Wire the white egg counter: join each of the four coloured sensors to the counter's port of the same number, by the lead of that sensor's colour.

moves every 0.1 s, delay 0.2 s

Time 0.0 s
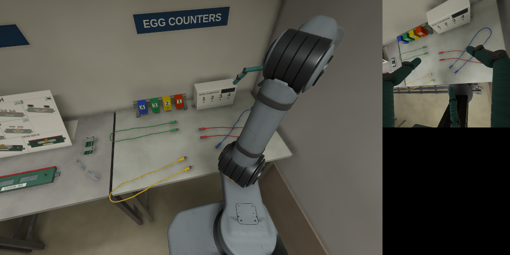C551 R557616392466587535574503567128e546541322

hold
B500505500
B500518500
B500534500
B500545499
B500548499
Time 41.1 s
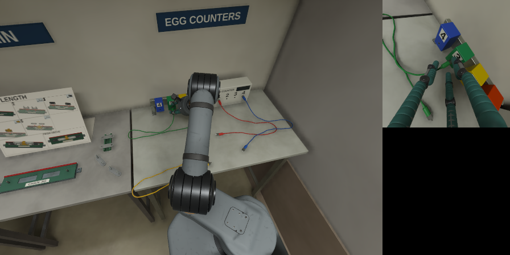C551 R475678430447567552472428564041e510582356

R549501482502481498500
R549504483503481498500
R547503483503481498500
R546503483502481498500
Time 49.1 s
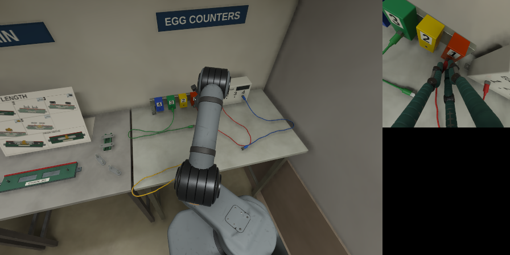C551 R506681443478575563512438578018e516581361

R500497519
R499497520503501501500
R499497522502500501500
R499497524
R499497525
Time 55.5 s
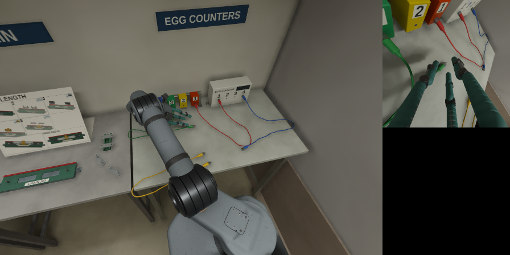C551 R491682414571564530559423524042e463601352

R505513500500500500485
R510526500
R511529502
R509523502
R505515501
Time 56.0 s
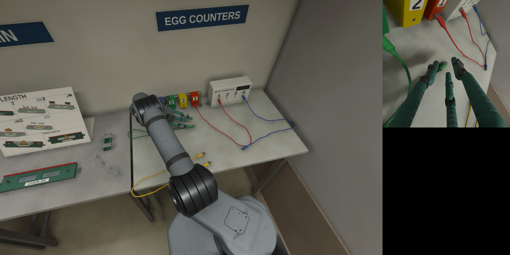C551 R494690414571564530559423524033e465607354

R501507500500499500473
R500505500
hold
R501504498
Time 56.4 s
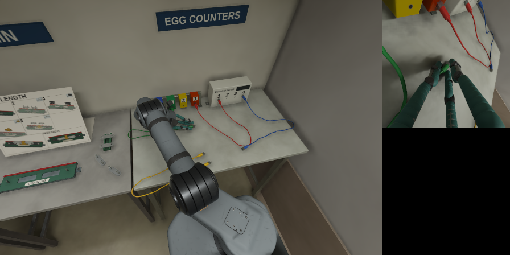C551 R495695415571563531558423524022e465610355

hold
hold
hold
hold
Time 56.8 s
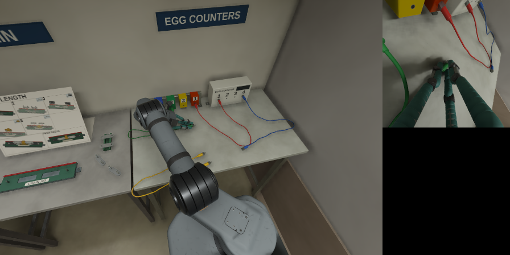C551 R495695415571563532558422525018e465610354

hold
hold
hold
hold
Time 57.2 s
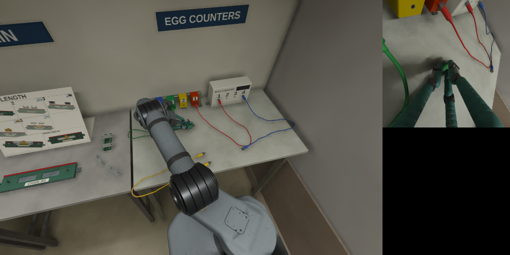C551 R495695415571563532558422525017e465610354

R499490497498500502500
R496475497498498504500
R494462499497493507500e506450488
R496461498495489509500
R508469503494487510500
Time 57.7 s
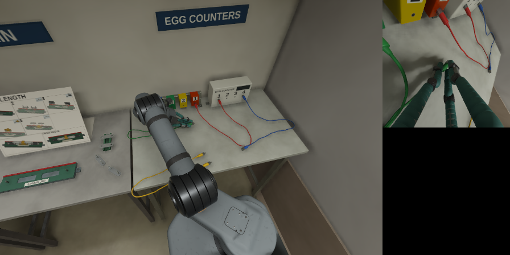C551 R494688414567567532560425528017e466603353

R521481508493487510500
R530491512492487510500
R532497512492486510500
R532500512493486509500
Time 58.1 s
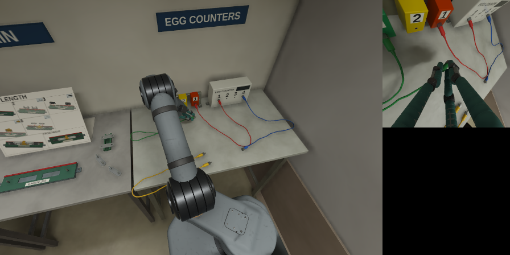C551 R499677416549579537563438547017e475581349

R531500512493485507500
R532500512493484506500
R533500512494483505500
R534500513496483504500
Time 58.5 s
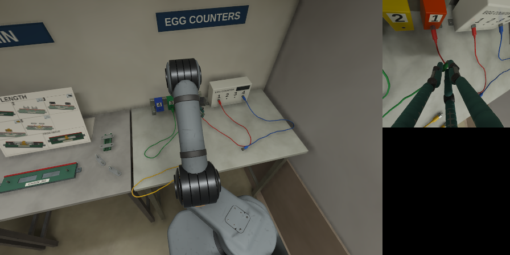C551 R513677422532587537556451567017e494571354

R535499513497482503500
R535499513499482501500
R535499513501482500500
R534499512504482499500
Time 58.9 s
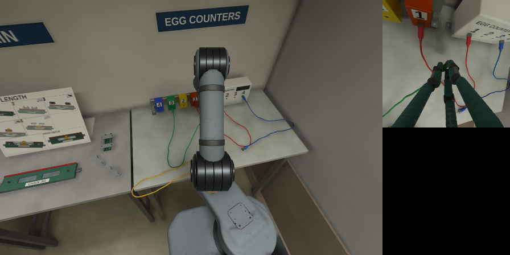C551 R528676428518591538539458582017e513566360

R534499513506482499500
R533499513508483499500
R533499513509484499500
R533498513510485500500e540506501
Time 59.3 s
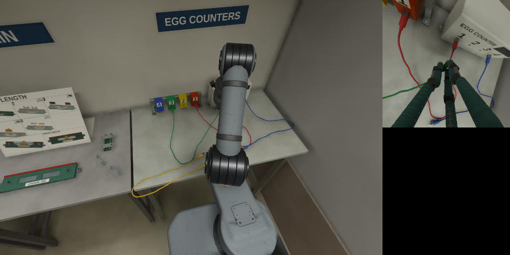C551 R543676433508588548515452586017e531565363

R532498513511486500500e542508502
R533499514512486501500
R532499515512486501500
R530503517513487502500
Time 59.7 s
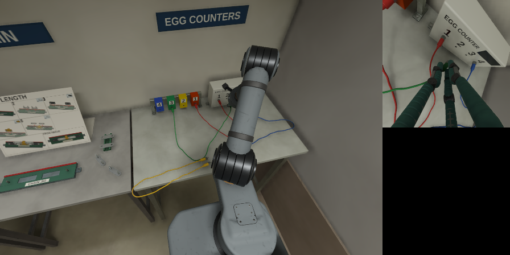C551 R557675439497579561496439579017e547567363

R528509520513488503500
R518515520510490503500
R507517517507492502500
R500511511
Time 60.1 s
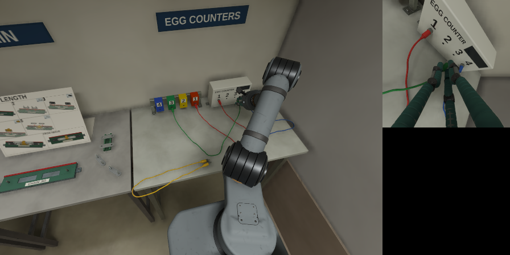C551 R570678447482567572484426565017e567577365

hold
hold
hold
hold
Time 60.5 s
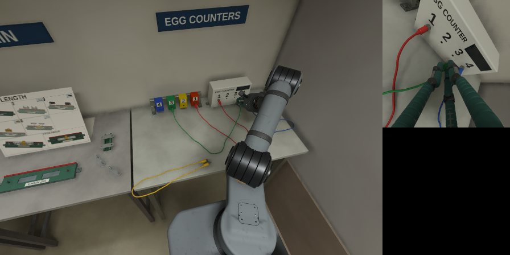C551 R571681450477563574481423561017e573586367

R498500505500498500500
R496500509500496500500
R496500511500496500500
R497499512500497500500
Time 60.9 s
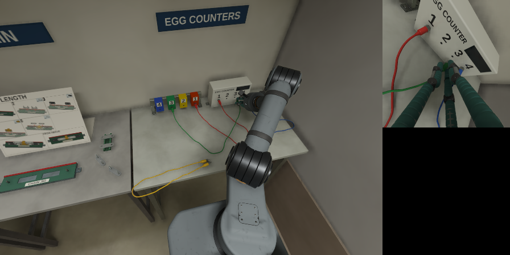C551 R570681452475564573480423560017e573586368

R497499511
R497499509
R497498511501500500500
R496497515
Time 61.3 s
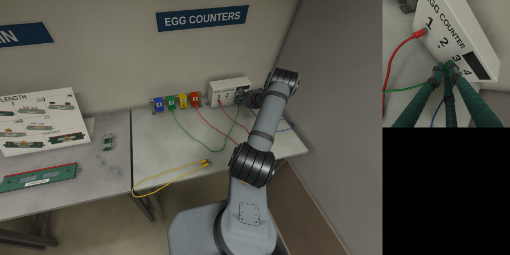C551 R569682456473564572478423560017e573589370

R495497518
R494497520
R494497518
hold
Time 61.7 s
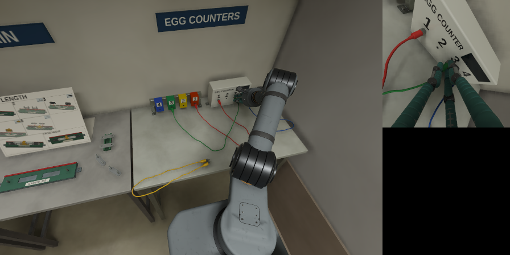C551 R568682459473566570477425562017e572590371

hold
hold
R495497513
R496496509
R496496506501502500500
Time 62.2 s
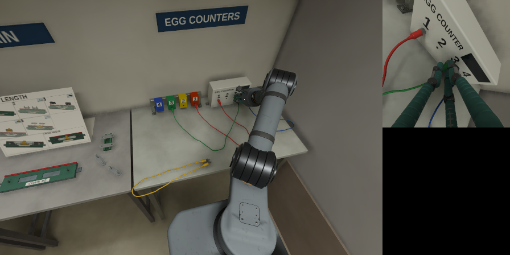C551 R568682459473566570477425562017e572590372

R495495505498504500500
R495495508498504500500
R494495512
R494496515
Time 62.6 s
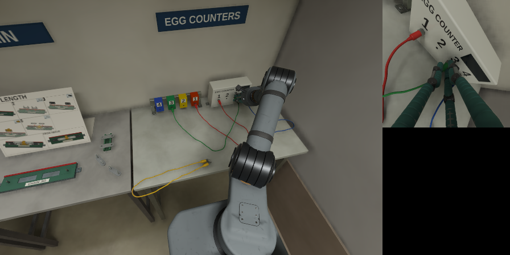C551 R568681458477569569479427565017e570588371

R493496518
R493496521
R492496523
hold
